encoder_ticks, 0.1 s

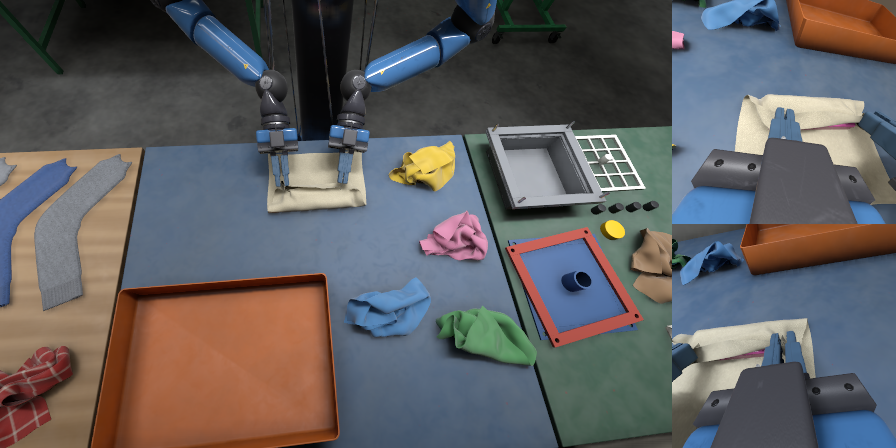R joints -51 -35 115 -57 -45 71, 353 -88 48, 86 12 -50, 15 -99 2, 10. L joints -63 -32 114 -59 -56 84, 338 63 47, 86 -11 -50, -9 -99 7, 2. Torso joints 706. Base. Camera 738 10 704, -39 5 -92, 0 100 6
1466,1651,3356,1397,1537,2859,10,1335,1678,3343,1372,1411,3003,2,706,0,0,2048

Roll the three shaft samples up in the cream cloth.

1465,1652,3356,1397,1536,2858,25,1336,1679,3343,1373,1411,3001,16,706,0,0,2048
